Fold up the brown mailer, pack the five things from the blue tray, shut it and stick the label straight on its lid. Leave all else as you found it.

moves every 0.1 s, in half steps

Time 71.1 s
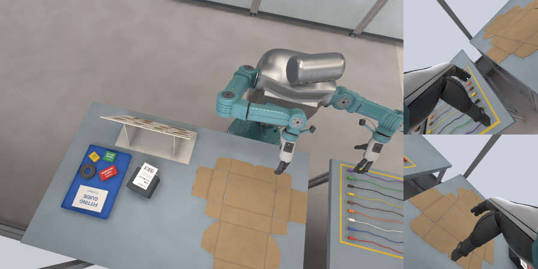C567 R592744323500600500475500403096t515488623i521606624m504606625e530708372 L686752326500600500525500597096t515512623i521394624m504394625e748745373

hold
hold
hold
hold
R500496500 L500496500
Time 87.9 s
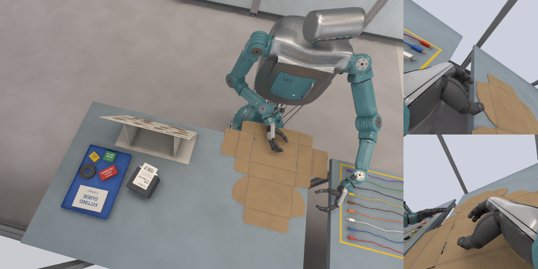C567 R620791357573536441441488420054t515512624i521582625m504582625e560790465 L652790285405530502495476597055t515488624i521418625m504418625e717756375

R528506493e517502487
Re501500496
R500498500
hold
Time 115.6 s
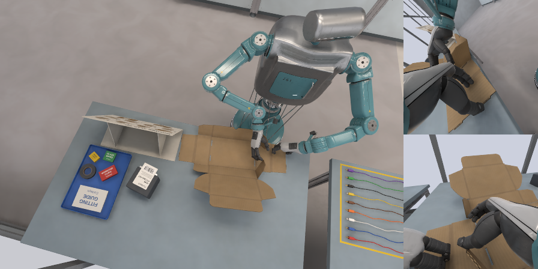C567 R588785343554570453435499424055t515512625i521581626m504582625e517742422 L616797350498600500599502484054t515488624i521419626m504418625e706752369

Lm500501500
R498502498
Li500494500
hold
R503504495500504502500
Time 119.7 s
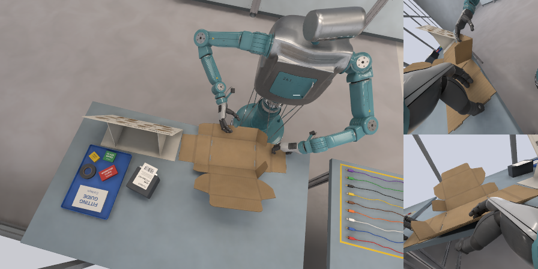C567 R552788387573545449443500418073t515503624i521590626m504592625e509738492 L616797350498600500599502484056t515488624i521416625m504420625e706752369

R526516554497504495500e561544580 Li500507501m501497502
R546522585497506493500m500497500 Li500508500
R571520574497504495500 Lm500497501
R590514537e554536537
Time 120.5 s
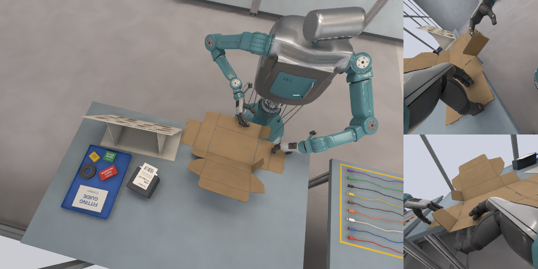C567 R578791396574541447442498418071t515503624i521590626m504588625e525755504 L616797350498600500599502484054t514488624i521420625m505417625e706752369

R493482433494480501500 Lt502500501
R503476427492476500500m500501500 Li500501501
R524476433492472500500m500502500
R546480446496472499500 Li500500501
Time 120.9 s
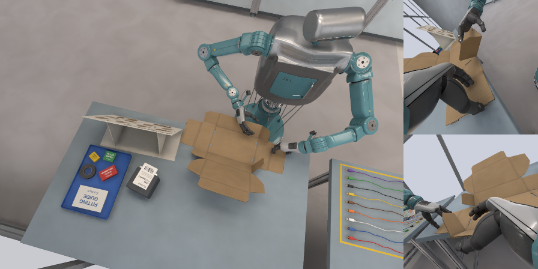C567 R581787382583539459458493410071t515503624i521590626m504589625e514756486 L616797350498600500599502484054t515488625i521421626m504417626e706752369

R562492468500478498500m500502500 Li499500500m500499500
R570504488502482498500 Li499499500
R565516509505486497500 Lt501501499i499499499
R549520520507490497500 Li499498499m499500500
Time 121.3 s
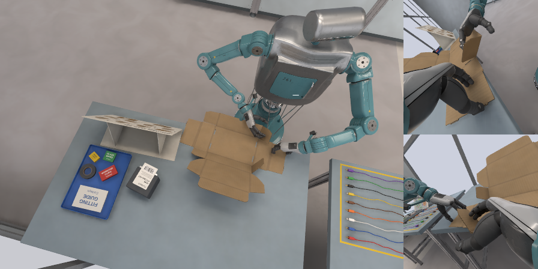C567 R594788381588538470469496405072t515503624i521590626m504591625e513759473 L616797350498600500599502484055t515488624i521420625m504416625e706752369

R512506511504496499500e495494493 Lm500501500
R473490492498504502500m500499500e489482504
R440482486493510503500 Li500498501
R426484493496514501500 Lm500502501
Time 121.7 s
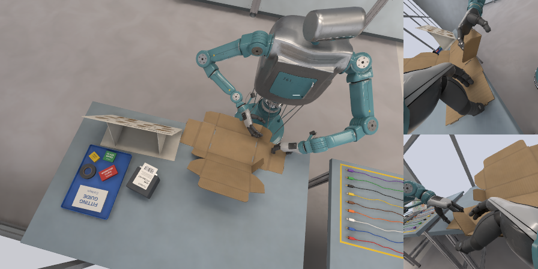C567 R587786381586538466466494406072t515503624i521590626m504591625e512756474 L616797350498600500599502484055t515489624i521420625m504416625e706752369

R431494508498518502500 Li500497501
R447506522500518502500
R468508518500512502500 Lm500502500
Li500496500m500503500
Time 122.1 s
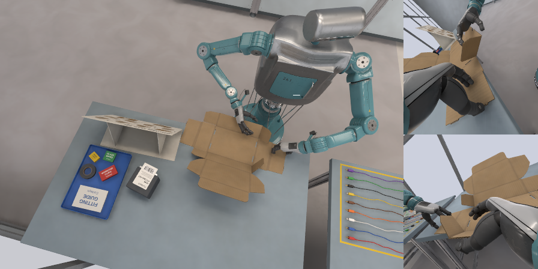C567 R578786384582539457457493410072t515503624i521590626m504591625e513754486 L616797350498600500599502484055t516489624i521420625m504416625e706752369

Lt500500501
hold
Li500495501m499504501
Lm499504500
Li501495500
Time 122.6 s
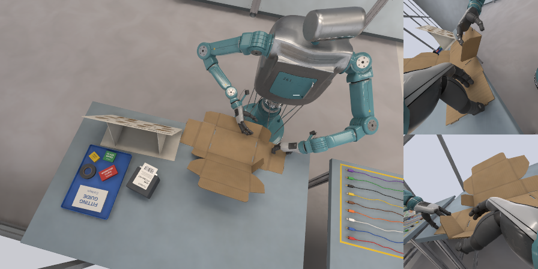C567 R578786384582539457457493410072t515503624i521590626m504591625e513754486 L616797350498600500599502484055t516488625i521419626m504418626e706752369

R502500498 Lt500499500i501495500m500504500
hold
Li500495500
Lm500501500
hold
R500486500 L504500499
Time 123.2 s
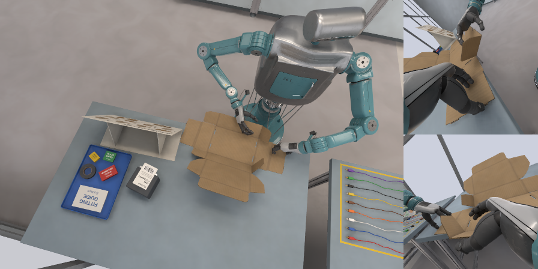C567 R578786384582539457457493410072t515503624i521590626m504591625e513754486 L616797350498600500599502484054t516488625i521418625m504419625e706752369

R500458500 L506470499t499500499
R499436496495502503500t500507500i500496500m500495500 L506438499502498498500t499501499i500498500m501501500
R498426489487502512500t500512500i500490500m500489500e473458480 L507418497501496504500i500503500m500499500
R495430485479502522500t500513500i500489500m500488500 L509420496502490513500t500495500i500505500m500505500
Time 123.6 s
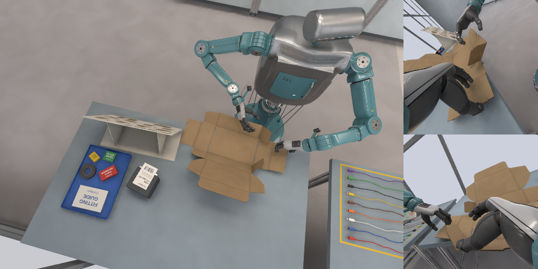C567 R578775382580540455456487411061t515509624i521586626m504585625e509747483 L618786349498600500599502485056t515488624i521415625m504420625e708747367

R494440480472504529500t500512500i500489500m500488500 L514426493505480524500t500491500i500510500
R496450479467504530500t500501500i500496500m500497500 L514432493508474532500t500495500i500512500m500505500
R497456477467504530500t500506499i500496499m500498499 L514438493507472538500t500496500i500505500m500505500
R496468481475504523500t500499500i500498500m500498500 L514446493507470538500t500497500i500505500
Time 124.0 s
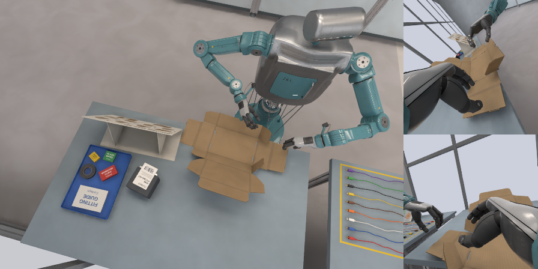C567 R576763378569545444460459418043t515518624i521576625m504576625e508747481 L619771348477597502597523503040t515482624i521426625m504426625e718747371

R498484491487502512500t500503500i500495500m500495500 L514448491507470538500
R500496498t500500501i500499500m500500501 L509450494507472538500t501500500i500502500e535536538
Rt501513498i500492498m500497499 L507456497505476534500t500494499i500505499m500503499e491588553
Rt500501500i500498500m500498500 L507466495505478527500t500501500i500501500m501500500e452618566
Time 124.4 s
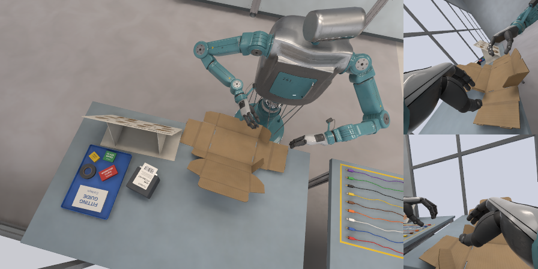C567 R576761376566546440461453421035t515522624i521572625m504573625e508748480 L620760347452588498585547523034t515479624i521430625m504429625e724756379

Rt500503500i500498500 L507482493503484517500t500496500i500503500m500501500e455584550
Rt500508498i500495499m500495499 L505496495t500501501i500498501m500499501e479534522
Rt500498500i500501500m500499500 Li500498500
Rm500501500 Lm500499500
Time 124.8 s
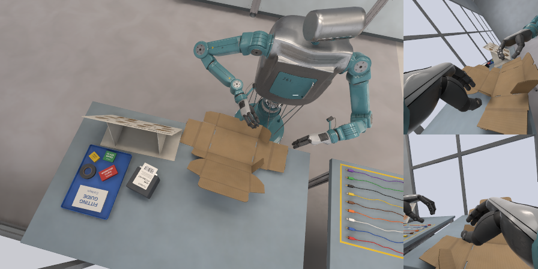C567 R576761376566546440461453421024t516529623i521567624m504569625e508748480 L621757346446584496579553529033t515478624i521430626m504429626e719767386

hold
hold
R500500502
hold
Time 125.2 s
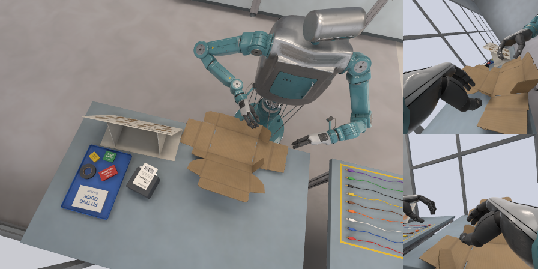C567 R576761377566546440461453421034t515522624i521571625m504571625e508748481 L621757346446584496580553529034t515478625i521429625m504429625e719767386

hold
hold
B499498500
B496490500
B492477500
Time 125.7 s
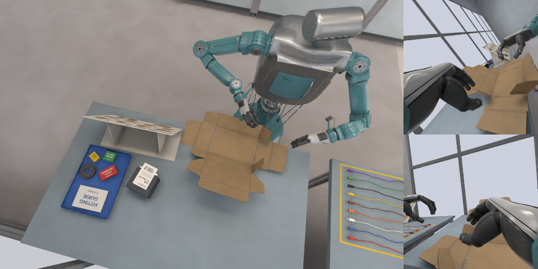C567 R574761378566546441461453421034t515522624i521571625m504571625e507748482 L619758347445584496579553529034t515478625i521429625m504429625e717767387

B488465499
B485455499
B482448499
L500500502 B481444500
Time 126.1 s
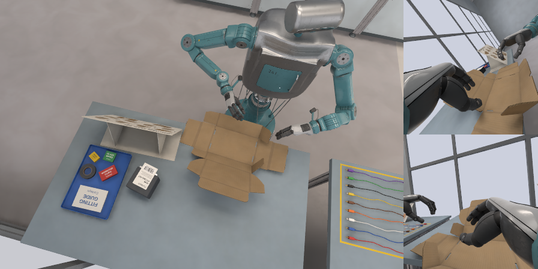C567 R555761390566546440461453421034t515522624i521571625m504571625e490748493 L600757359446584496580553529034t515478625i521429625m504429625e700767397

R498500502 B480442500
B480444499
B482449499
B485456500
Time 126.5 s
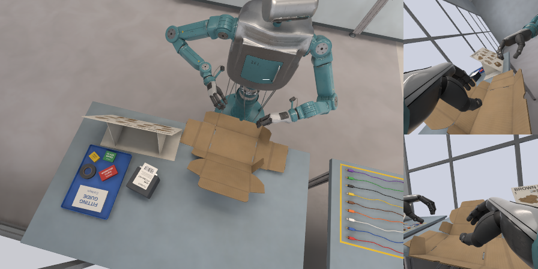C567 R533761405566545440461453421034t515522624i521571625m504571625e469748508 L578757374446584496580553529034t515478625i521429625m504429625e678767412

L503500496502500500500 B488465500
B492477499
L502500498 B496489499
hold
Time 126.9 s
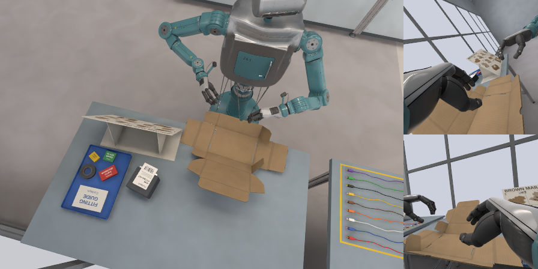C567 R525761410566545440461453421034t515522624i521571625m504571625e459748514 L570757379446584496580553529034t515478625i521429625m504429625e668767418

hold
hold
hold
hold
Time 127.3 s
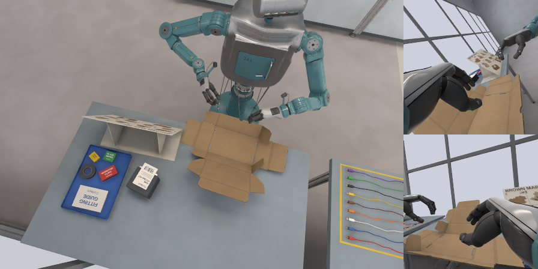C567 R525761410566546440461453421034t515522624i521571625m504571625e459748514 L571757379446584496580553529034t515478625i521429625m504429625e668767418

hold
R515522505490500510500 L522522515503488515500
R529544510480500520500 L543544531504478529500e538566614
R540556514474502527500 L557556542505472538500e526584661
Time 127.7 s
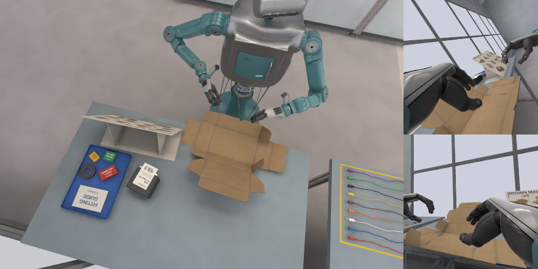C567 R529767411561546436466442426034t515522624i521571625m504571625e464756517 L576763383435576492568563538034t515478625i521429625m504428625e673773429

R540558512474502529500 L555558540505470538500e509572675
R533550509479502522500 L545550532506474530500e507542644
R526534503485500515500 L534538523504480521500
R520528500487500514500 L527530520503484517500
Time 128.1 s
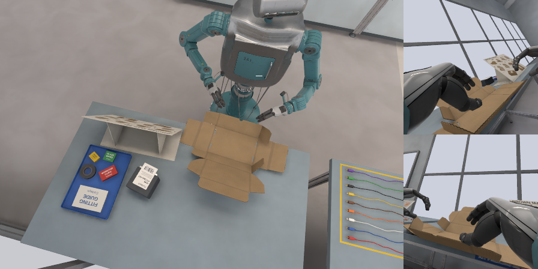C567 R536776412554544428475427437034t515522624i521571625m504571625e485773527 L584771389423561482547573550034t515478625i521429625m504428625e675783458

R519530498489500514500 L525528519503486517500
R522536492492502511500e671548512 L528538522503484523500
R532538474494500507500e606534479 L529558526506476530500
R535536460497500504500e543526460 L509564518505476527500e437516599
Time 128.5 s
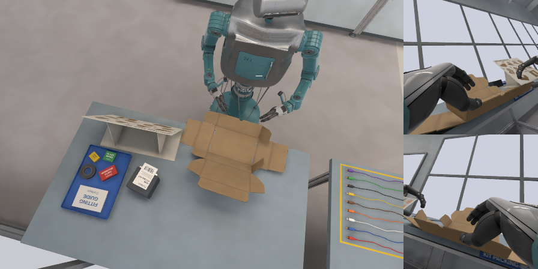C567 R541784408550544426481422441034t515522624i521571625m504571625e517783530 L589780394416547472525578558034t515478625i521429625m504428625e675783477

R531528457498500502500e507520456 L468554498503484515500e422524543
R526524460e496514458 L442540482e434524495
R524522462e497512463 L443530480500500500500e456518475
R523520466 L452526484e473512470
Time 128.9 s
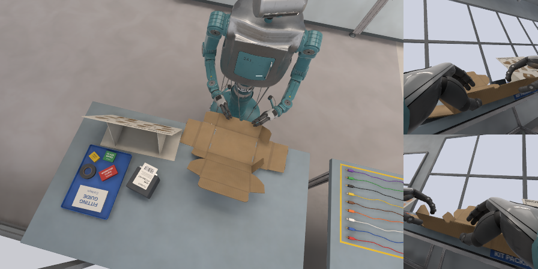C567 R547789400550543425481421442034t515522624i521571625m504571625e519787521 L579788390415543469519579559034t515478625i521429625m504428625e661788480

R523518468 L454524485e480510467
R517514475t500504500i500496500m500495500 L464518487t500494500i500505500m500505500e487506473
R509508487 L483510492e495502487
Rm500495500 Lt500494500i500505500m500505500e501500496
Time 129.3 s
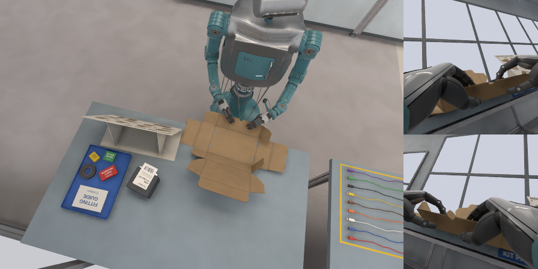C567 R550791396550543425481421441027t516525624i521567625m504567625e523789516 L573792388415544469519579559025t515473625i521433625m504433625e657789475

Rt500503500i500497500m500495500 Lt500495500i500505500m500505500
Ri500497500m500495500 Lt500495500i500505500m500505500
Rt500503500i500497500m500495500 Lt500495500i500505500m500505500
Rt500503500i500497500m500495500 Lt500495500i500505500m500505500
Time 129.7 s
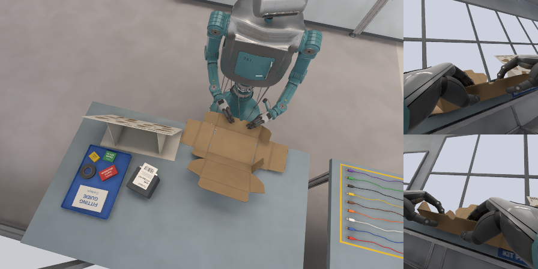C567 R550791396550544425481421441020t516528624i521565625m504562625e523789516 L573792388416544469519579559015t515468625i521438625m504438625e658789475

Rt499503500i500497500m500495500 Lt500495500i500505500m500505500
Rt499503500i500496500m500495500 Lt500495500i500505500m500505500
Rt500503500m500495500 Lt500495500i500506500m500505500
Rt500503501i500496501m500501500 Lt500495500i500506500m500505500
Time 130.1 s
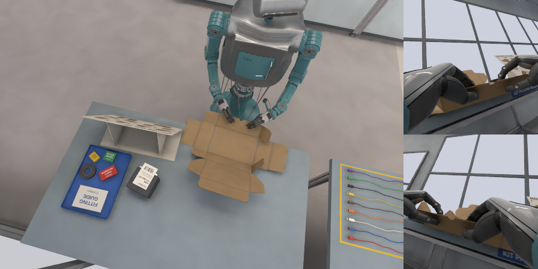C567 R550791396550544425481421441012t515531624i521560625m504556626e523789516 L573791388416544469519579559003t516462625i521444626m504444626e658789475

Rt500503501i500496501m500502500 Lt499495500i500505500m500506500
Rt500504500i500495500 Lt501489496i499507497m500503498
Rt500506500i500493500 Lt502478490i498513493m500506496
Rt500506500i500494500 Lt504470485i498518490m501509494
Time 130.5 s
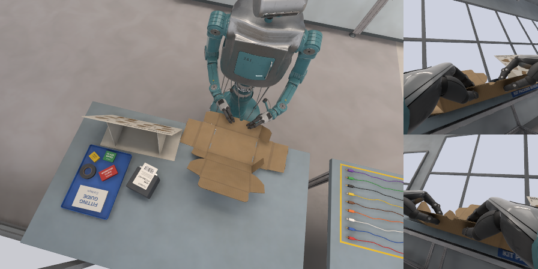C567 R550791396550544425481421441004t515537625i521555627m504558626e523789516 L573792388416544469519579559000t515459624i520447625m504446625e658789475

Rt500505500i500497499 Lt504472486
Rt500504500i500497499m500499500 L500498500t504472486i499519491m501510495
Rt501511496i499489496m500496498
Rt502522490i499482492m500492496
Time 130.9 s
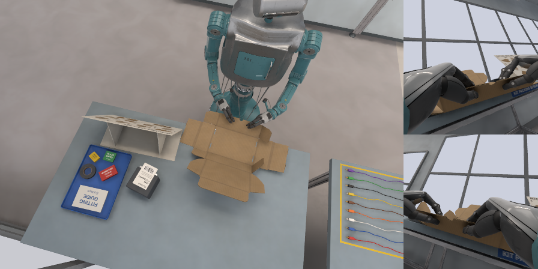C567 R550791396550543425481421441000t515539625i521553626m504557625e523789516 L573792388416544469519579559000t516459624i521447625m505446625e658789475

Rt504529485i498477489m501491495
Rm501494497
hold
hold
hold
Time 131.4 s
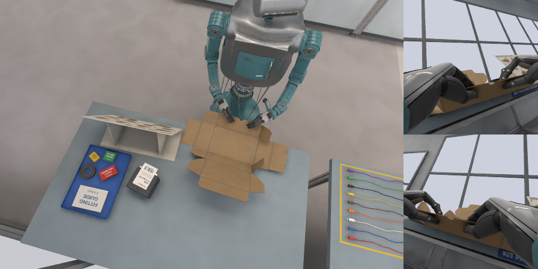C567 R550791396550543425480421441000t516541624i521552626m505554623e523789516 L573791388416544469519579559000t516459624i521447625m505447625e658789475

L500498498
hold
hold
hold
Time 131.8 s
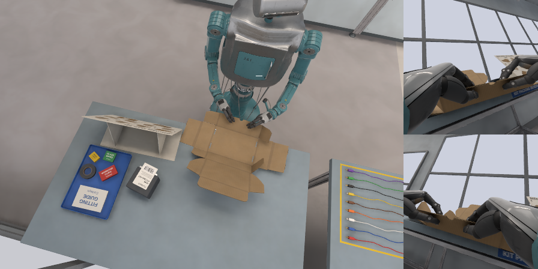C567 R550791396550543425480421441000t516541624i521552626m505554623e523789516 L573791388416544469519579559000t516459624i521447625m505447625e658789475

B501504500
B505513500
B510525500
B514537501
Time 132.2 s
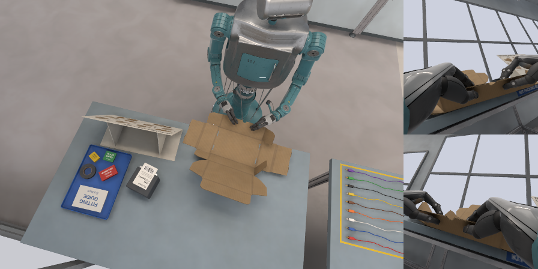C567 R556791391550543425480421442000t516541624i521552626m505554623e528789513 L579791383416544469519579559000t515459624i521447625m505446625e663789471

B518546501
B521552501
B522556501
B521556501
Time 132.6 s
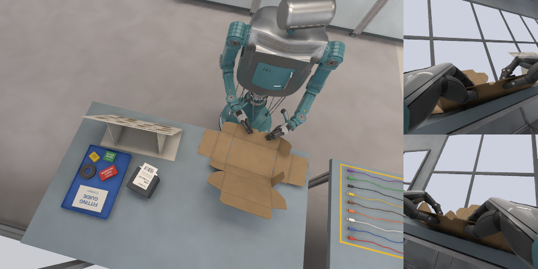C567 R577791376550543425481421441000t516541624i521552626m505554623e547789498 L601791368416544469519579559000t515459624i521447625m505446625e682789458

B519552501
L500498502 B517545501
B514535501
B510524500
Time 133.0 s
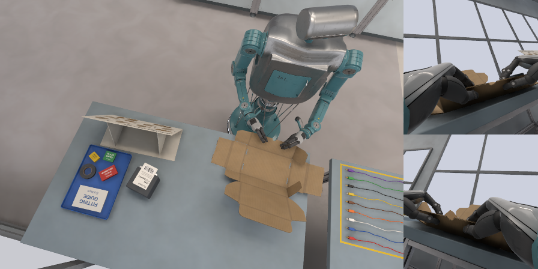C567 R594791364550544425481421441000t516541624i521552626m505554623e565789486 L618791357416544469519579559000t515459624i521447625m505446625e700789445

B505511500
hold
hold
hold
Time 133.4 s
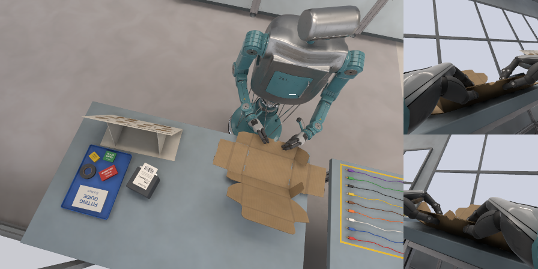C567 R595791364550543425481421441000t516541624i521553626m505554623e567789484 L618791356416544469519579559000t516459624i521447625m505447625e703789443

hold
hold
hold
R504500519500498500500t503526487 L506500522500498500500e510494520
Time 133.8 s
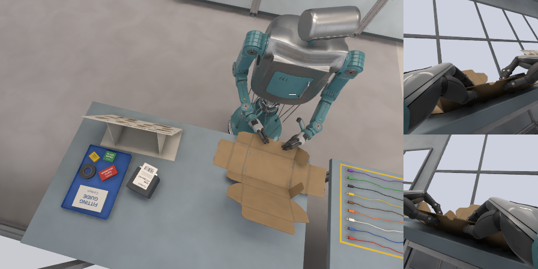C567 R595791364551543425481421441000t516541624i521553626m505554623e567789484 L618791356416544468519579559000t516459624i521447625m505447625e703789444

R510500541500496500500 L512500543500496500500e518490542
R512500553500496500500 L513500556500496500500e515486558
R512500553500494500500e499484547 L513500556500494500500e510484561
R512500551500494500500e493482545 L513500556e508480563
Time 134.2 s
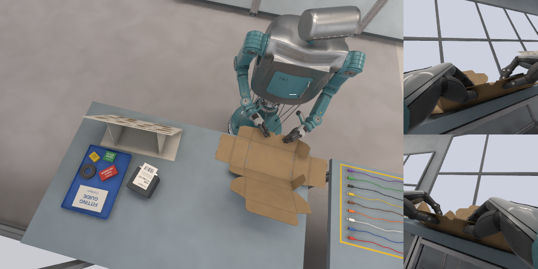C567 R598791375553543427483421441000t516541624i521552626m505554623e569786493 L621791368417544465517579560000t516459624i521447625m505446625e706786454

R512502551500494500500e495480544 L513500556500496500500e501478566
R512500551e499478543 L513500556500496500500e497476565
R511500547500496500500t502521491i498482492m500496498e502480539 L512500551500496500500e499476557
R507500528500496502500t501507498i499494498m500499500e503488523 L508500530e501484535
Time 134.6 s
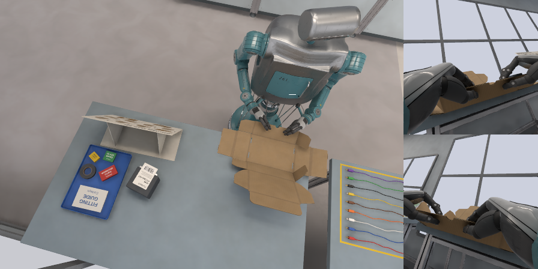C567 R600791385555543429484421440000t516540624i521552626m505554623e569782502 L624791379418544463515578560000t516459624i521447625m505446625e706781468

Rt500499500i500501500m500501500e501496506 Le500494510
R500500500t500499500i500501500m500501500 L500500500500500500500
Rt500499500i500501500m500502500
Rt500498500i500502500m500503500
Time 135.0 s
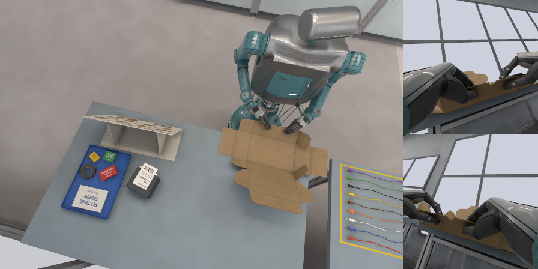C567 R600791385555544429485421440002t516538624i521555627m505556624e569781503 L624791379418544463515579560000t516459624i521447625m505446625e705781469

Rt500494500i500507500m500506500
Rt500489500i500514499m500512501
Rt499491500m499509501
Ri500506499m499504501
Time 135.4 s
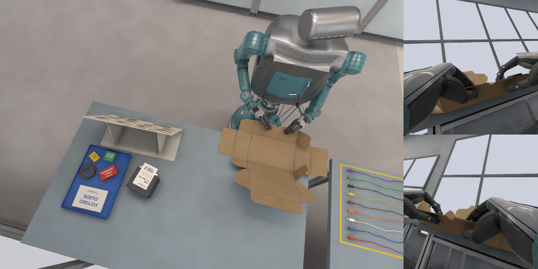C567 R600791385555544429485421440023t515528624i521568626m504567625e569781503 L624791379418544463515579560000t516459624i521447625m505446625e705781469

hold
Ri500499500
Ri500499500
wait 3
R497498505
R478484526e472484527
